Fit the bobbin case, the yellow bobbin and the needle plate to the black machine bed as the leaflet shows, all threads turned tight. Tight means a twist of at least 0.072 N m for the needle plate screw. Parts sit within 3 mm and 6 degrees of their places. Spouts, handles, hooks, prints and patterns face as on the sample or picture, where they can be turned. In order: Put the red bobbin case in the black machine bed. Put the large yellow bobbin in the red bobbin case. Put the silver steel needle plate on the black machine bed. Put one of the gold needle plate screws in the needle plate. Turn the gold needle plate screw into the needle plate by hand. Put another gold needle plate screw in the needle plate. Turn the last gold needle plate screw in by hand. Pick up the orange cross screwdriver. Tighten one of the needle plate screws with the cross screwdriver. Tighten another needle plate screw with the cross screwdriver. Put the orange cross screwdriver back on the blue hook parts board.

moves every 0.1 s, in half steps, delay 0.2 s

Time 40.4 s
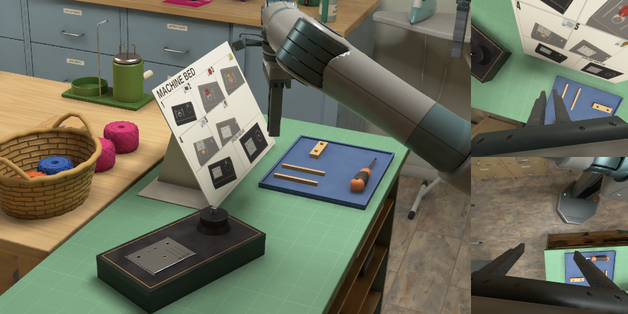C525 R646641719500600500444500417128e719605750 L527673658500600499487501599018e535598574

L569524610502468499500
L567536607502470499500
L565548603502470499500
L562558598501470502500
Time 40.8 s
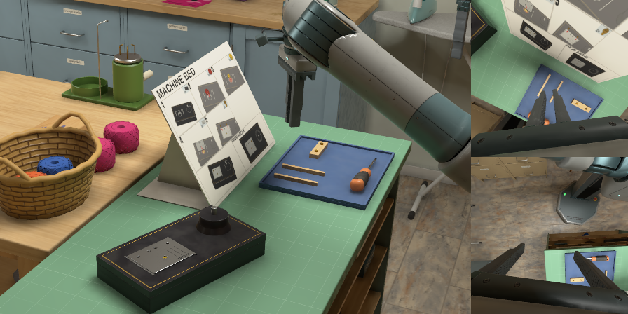C525 R646641719500600500444500417128e719605750 L539677678500600499469501595018e541597594

L560566595501470502500
L558572591503470501500
L553570582502472499500
L545566569502476499500
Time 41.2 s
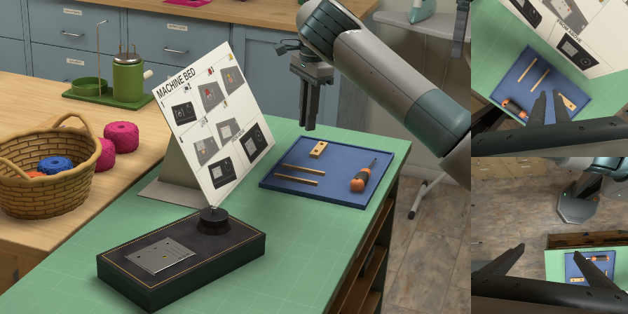C525 R646641719500600500444500417128e719605750 L550688695500600499453501588018e548602612

L533558548502484499500
L518550527
L508538509
hold
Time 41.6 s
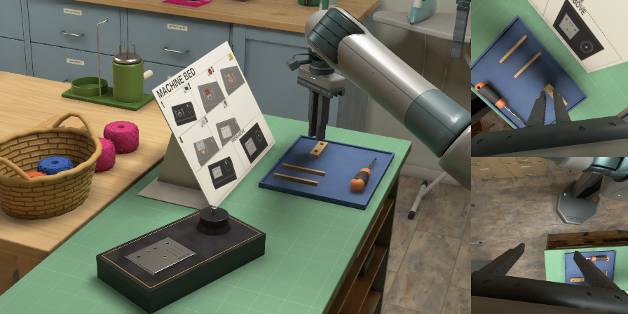C525 R646641719500600500444500417128e719605750 L556699705501600499443501582018e552609623

L501506497501500502500
hold
hold
hold
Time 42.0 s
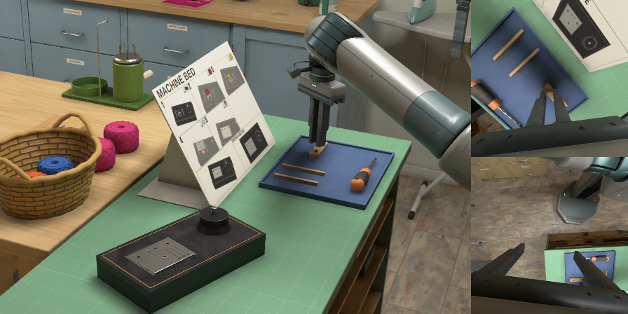C525 R646641719500600500444500417128e719605750 L556702706500600500443500582018e552610624

hold
hold
L500498496
L499498494
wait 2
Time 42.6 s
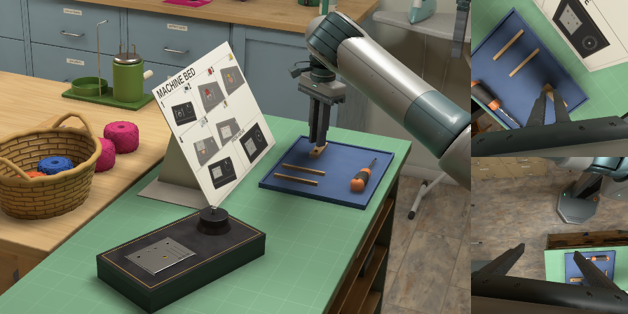C525 R646641719500600500444500417128e719605750 L556702706500600500443500582018e552610624

hold
L501508497
L501516497
L501520497
L501518497
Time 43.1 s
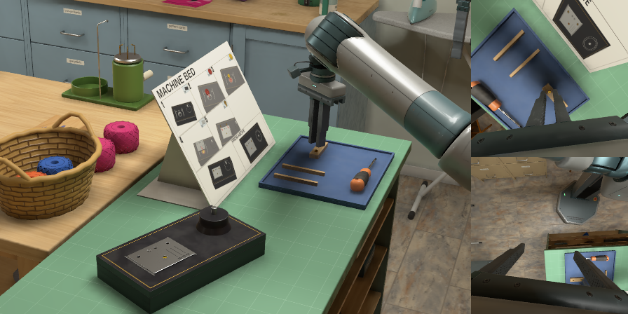C525 R646641719500600500444500417128e719605750 L556703705500600500443500582018e552611624

L501514497
L501512497
hold
hold
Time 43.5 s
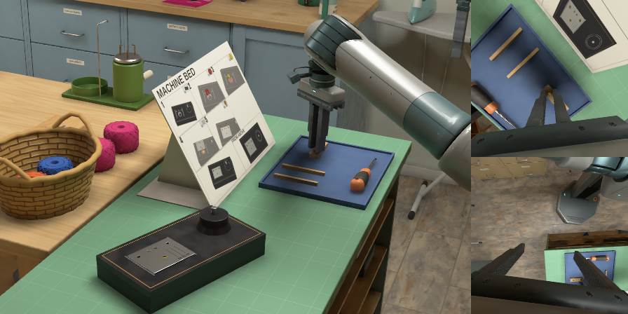C525 R646641719500600500444500417128e719605750 L556706705500600500443500582018e551612624

L501500497
L501498497500500500482
hold
hold
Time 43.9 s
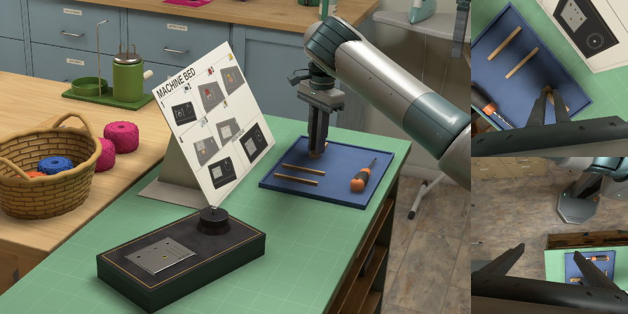C525 R646641719500600500444500417128e719605750 L556707705500600500443500582018e551613624

hold
L501496497
L501492497
L501482497
L501468497
L492450491502498499500
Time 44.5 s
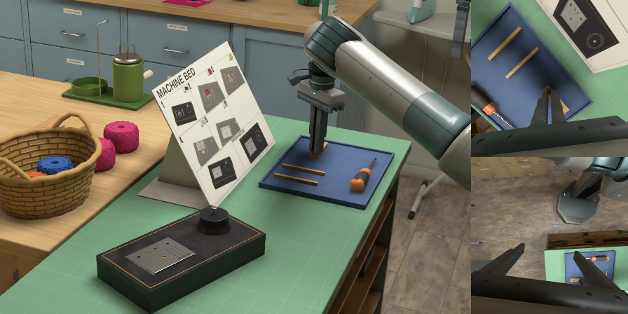C525 R646641719500600500444500417128e719605750 L556706705500600500443500582008e551612624

L479430480500492500500
L455422464500486500500
L431422445500478500500
L411432432500474500500
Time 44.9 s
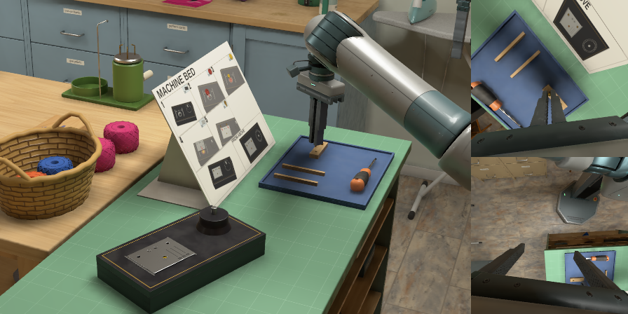C525 R646641719500600500444500417128e719605750 L554698704500600500441500581008e551607620

L401438422500470500500
L400446417500470500500e470474429
L402452412500470500500e473476426
L407460404500470500500
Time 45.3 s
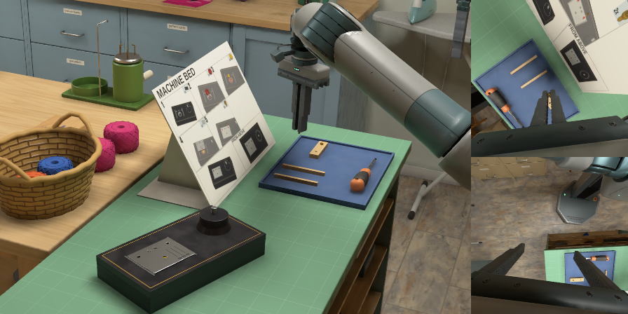C525 R646641719500600500444500417128e719605750 L539686693500600500429500570008e545601607

L408468399498470501500
L411478392498470501500
L415486387498472501500
L421492384500472500500
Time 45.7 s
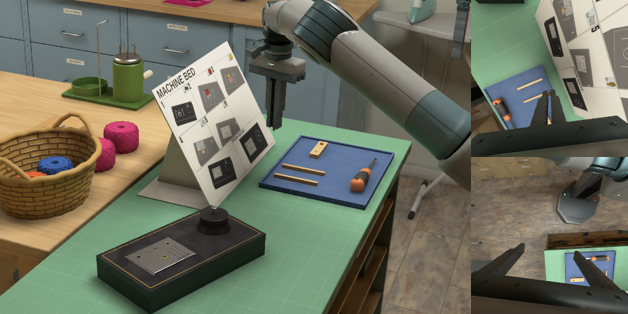C525 R646641719500600500444500417128e719605750 L522680677500600500417500556008e540598592

L421496382500470500500e464516403
L423498381500470500500e465522405
L423500381499470498500
L422500383500470500500
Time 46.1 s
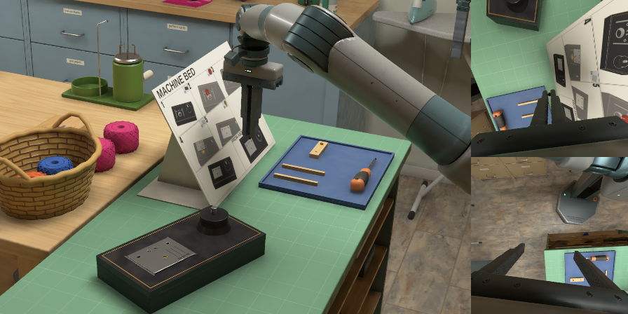C525 R646641719500600500444500417128e719605750 L508678657500600500409500541008e535599574

L422498383498470501500e477530414
L424498382498470501500e479534417
L424498382498470501500
L422498383500470500500e485536427
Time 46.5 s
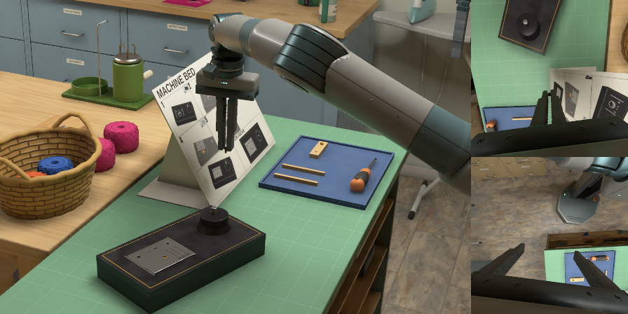C525 R646641719500600500444500417128e719605750 L494678637500600501403500524008e531603558

L421498382500472500500e486540429
L424500382500472500500e489538434
L426502379498470501500
L433508377498470501500e494536443
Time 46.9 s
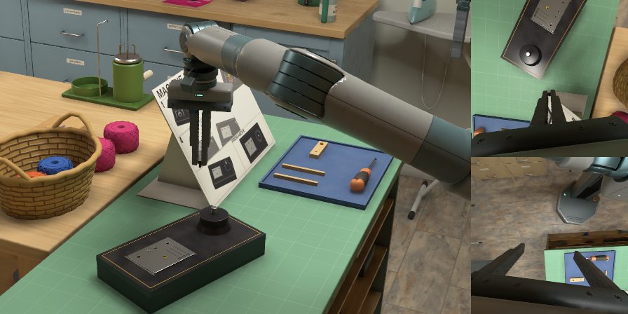C525 R646641719500600500444500417128e719605750 L481678617501600501400501506008e529609545

L439512376498470501500e495542440
L445518375498470501500
L450524372498470501500
L459530371498470501500
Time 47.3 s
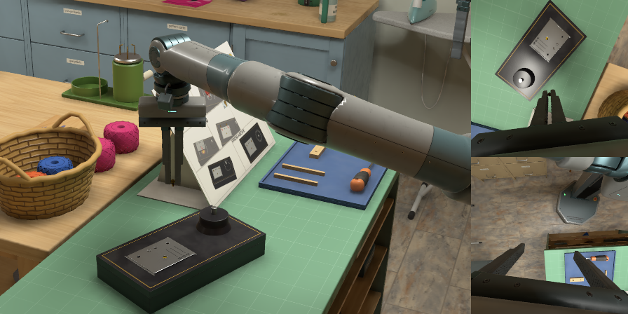C525 R646641719500600500444500417128e719605750 L469680596501600500401501488008e529615533

L465532372498470501500
L472532384500470500500e506542443
L476530400500470500500e505540453
L484528426500474500500
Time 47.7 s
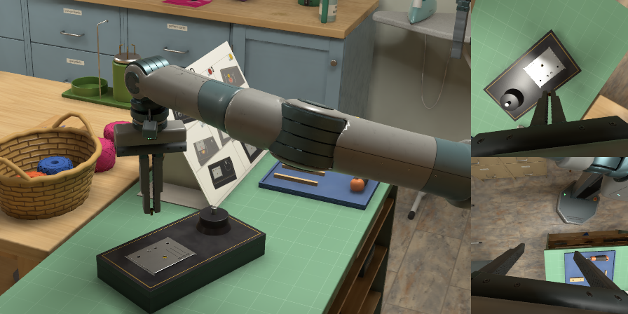C525 R646641719500600500444500417128e719605750 L461685574500600500404500471008e530621522

L490526455498478501500
L496526477498486501500
L499528491498492501500
L502524496
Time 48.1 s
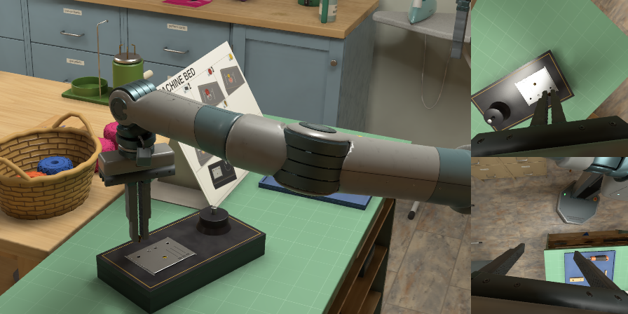C525 R646641719500600500444500417128e719605750 L458691562501600500410501456008e531626517

hold
hold
hold
L503498501
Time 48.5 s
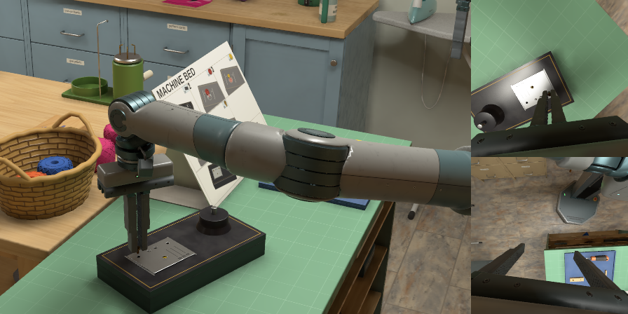C525 R646641719500600500444500417128e719605750 L458695561500600500411500454008e530627516

hold
hold
hold
L503498501
L504498502
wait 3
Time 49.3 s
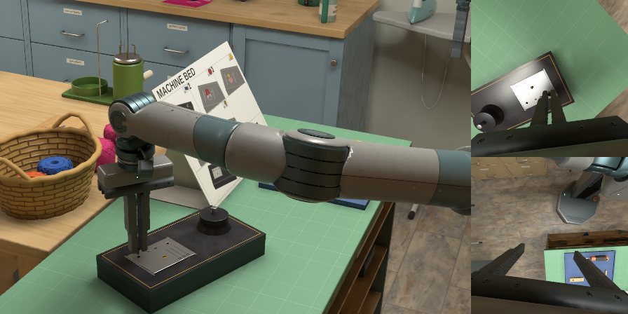C525 R646641719500600500444500417128e719605750 L458695561500600500411500454008e530627516

L503498501
L503500501
L503504501
L503506501
L502506499
L502506499
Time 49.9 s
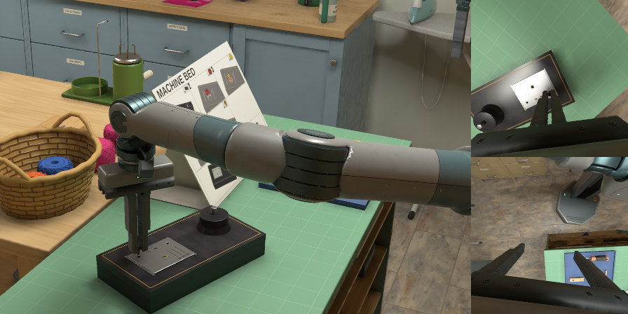C525 R646641719500600500444500417128e719605750 L458695561500600500411500454008e530627516

L503506498
L504506500
L503506501
L503506501
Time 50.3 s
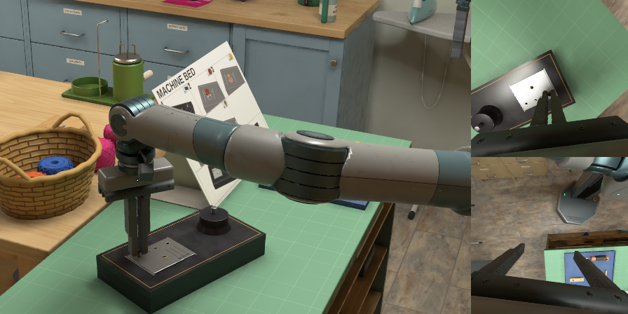C525 R646641719500600500444500417128e719605750 L458697561500600500411500454008e530628516

hold
hold
L503500501500544500500
L503500501500590500500
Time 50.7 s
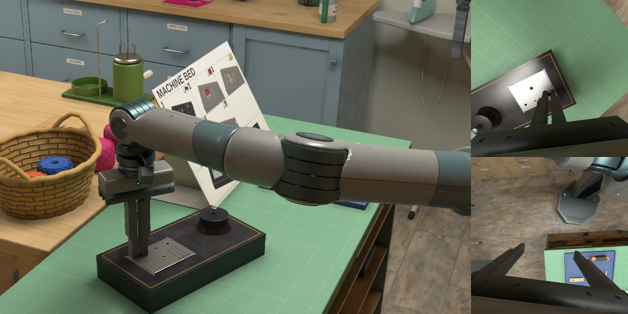C525 R646641719500600500444500417128e719605750 L458698561500600500411500454008e530628516

L503500501502622499500
L503500501502632499500
L503500501502634499500e499506503
L503500501501636502500
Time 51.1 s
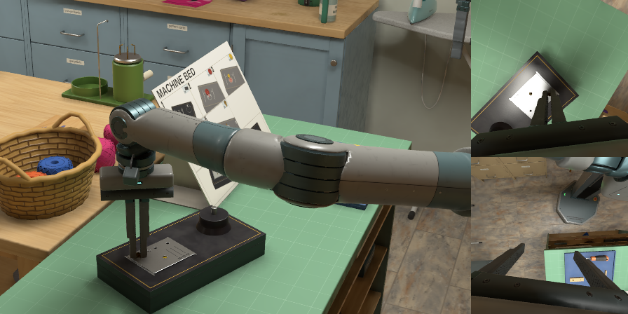C525 R646641719500600500444500417128e719605750 L458698561500600500400500502008e530630516

L503500501501636502500
L503500501500636500500
L504500500500636500500
L504500500500636500500e498506501
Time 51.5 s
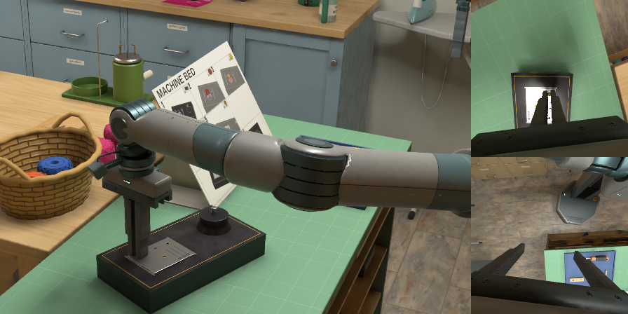C525 R646641719500600500444500417128e719605750 L458698561500600500432500574008e530631515

L504500500502636499500
L504500500501636497500
L504500500499636498500
L504500500500634500500
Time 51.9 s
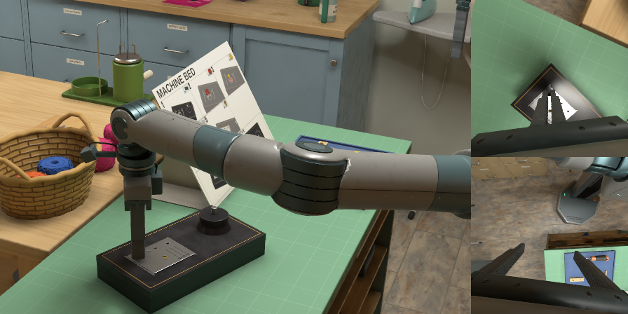C525 R646641719500600500444500417128e719605750 L458698561500600500506500600008e530632515

L504500500500634500500e496502505
L504500500502636499500
L504500500500636500500
L504500500500636500500
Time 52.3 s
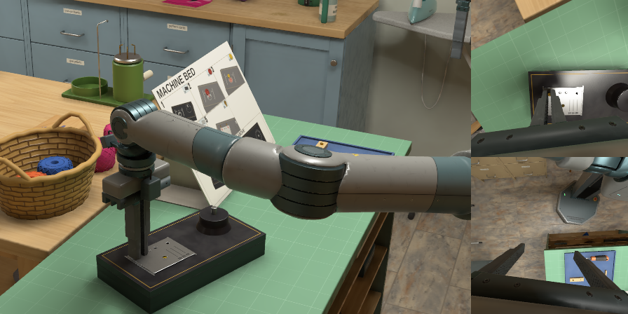C525 R646641719500600500444500417128e719605750 L458698561500600500576501565008e530633515

L504500500499636498500
L503500501499636498500e494504510
L503500501499636498500
L502500499499634498500
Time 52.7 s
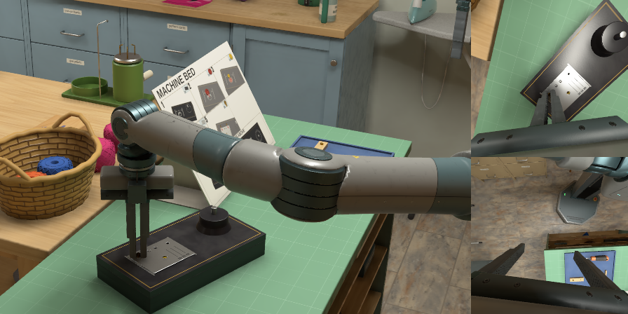C525 R646641719500600500444500417128e719605750 L458698561499600500600501491008e530634514

L503500498500634500500
L503500498500634500500
L502500499500634500500e498502504
L502500499500634500500
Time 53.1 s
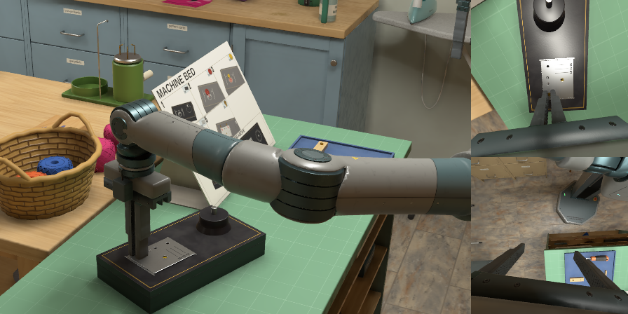C525 R646641719500600500444500417128e719605750 L458698561500600500562500422008e529636514

L503500501500634500500
L503500501500628500500
L503500501500590500500
L503500501500548500500
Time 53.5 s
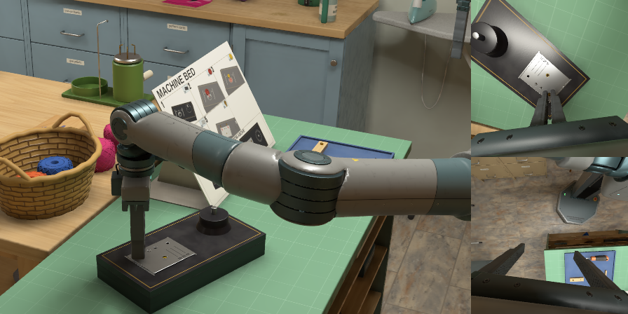C525 R646641719500600500444500417128e719605750 L458698561500600500487500401008e529636514

hold
hold
hold
hold
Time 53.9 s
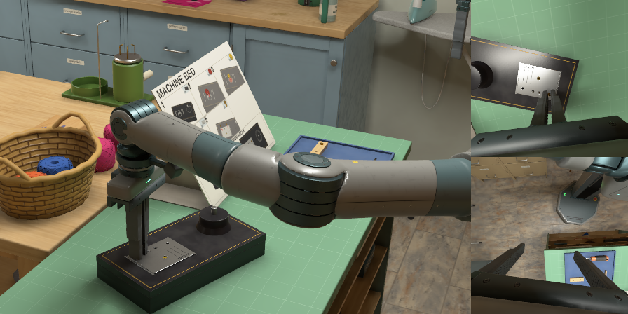C525 R646641719500600500444500417128e719605750 L458698561500600500458500409008e529636514

L503500501500496500510
L503500501500486500507
L502498499500448500500e500492504
L502494499500406500500
L502494499500376500500
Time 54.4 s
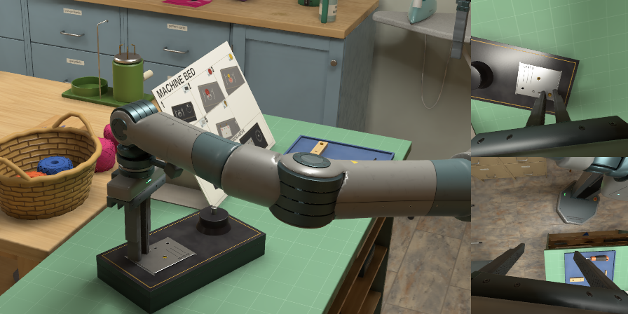C525 R646641719500600500444500417128e719605750 L458699562500600500462500407015e529636514

L503496501500366500500
L503496501500364500500
L503496501500364500500e500494504
L502496499500362500500
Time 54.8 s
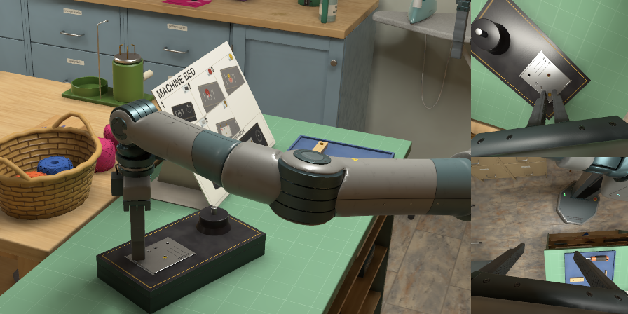C525 R646641719500600500444500417128e719605750 L458698561500600500532500405015e529635515

L502496499500362500500
L502496499500362500500
L503498501500362500500e502492503
L503498501500362500500
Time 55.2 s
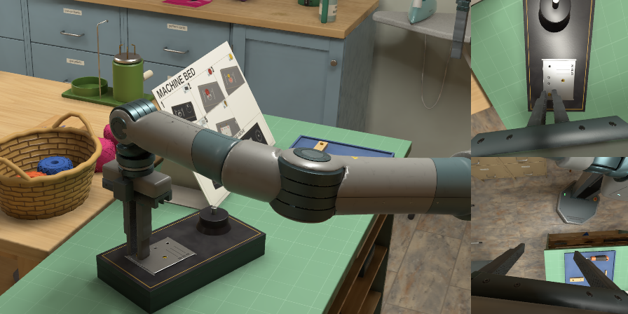C525 R646641719500600500444500417128e719605750 L458698561500600500591500459015e529635515

L504498500500362500500
L503498498500364500500
L503498498498364501500e500492504
L502498499498362501500
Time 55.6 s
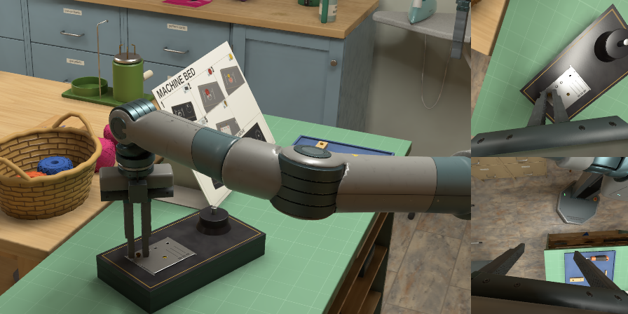C525 R646641719500600500444500417128e719605750 L458698562501600500592499539015e530634515

L503496501498362501500
L502496499500362500500
L502498499501362502500
L502498499501362502500e499488505
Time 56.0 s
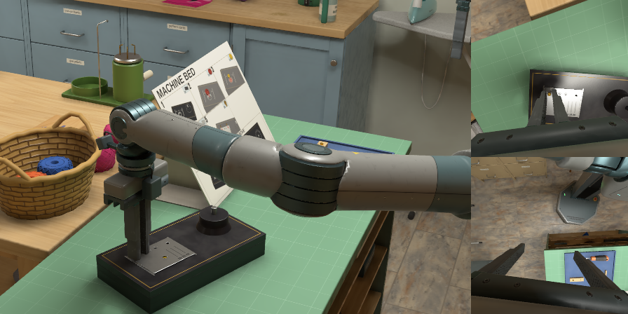C525 R646641719500600500444500417128e719605750 L458698561500600500535500594015e530632515

L502498499500362500500
L503496501500364500500
L503498501500362500500
L503498501500362500500
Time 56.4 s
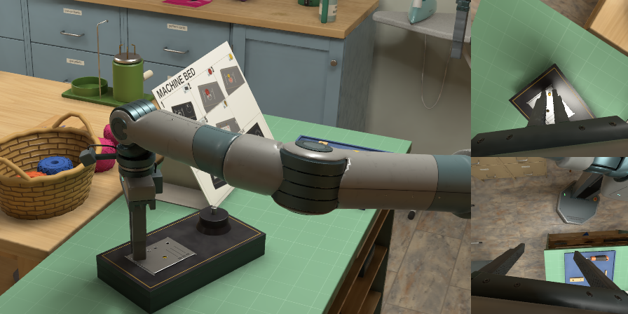C525 R646641719500600500444500417128e719605750 L458698561500600500455500589015e530631515

L502498499500362500500
L502496499500364500500e500490507
L502496499500364500500
L503496501500362500500
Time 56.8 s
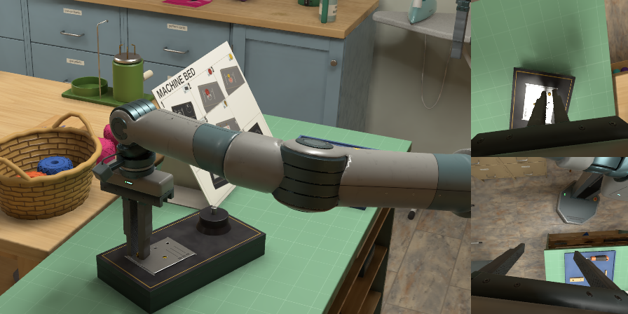C525 R646641719500600500444500417128e719605750 L458698561500600500404500527015e530630515

L504498500500368500485
L503498501500404500500
L504498500500454500500
L504498500500526500500e497498506
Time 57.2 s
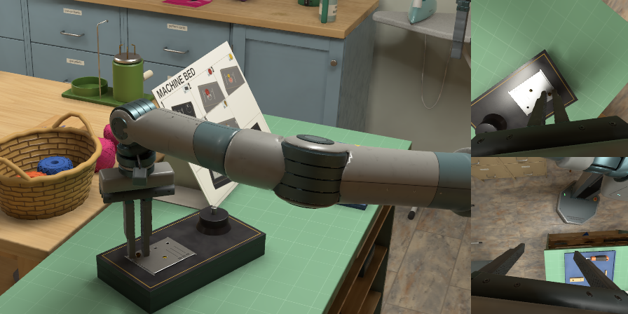C525 R646641719500600500444500417128e719605750 L458698561500600500413500450008e530629515

L504498500500584500500
L504498500499622498500
L504498500499636498500
L503498501500642500500
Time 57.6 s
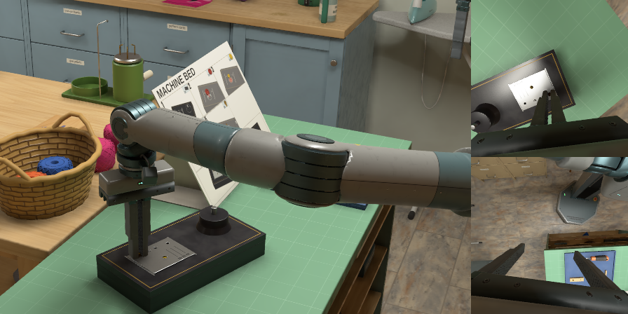C525 R646641719500600500444500417128e719605750 L458698561500600500406500465008e530629515

L503498501500642500500e498506504
L503498501500640500500
L503498501500638500500
L503498501500638500500
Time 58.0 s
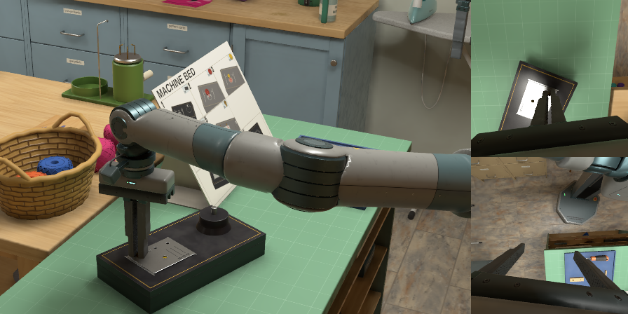C525 R646641719500600500444500417128e719605750 L458698561500600500411500546008e530630515

L504498500500640500500e497508502
L504498500500640500500
L504498500502640499500
L503498501501638497500e498502508
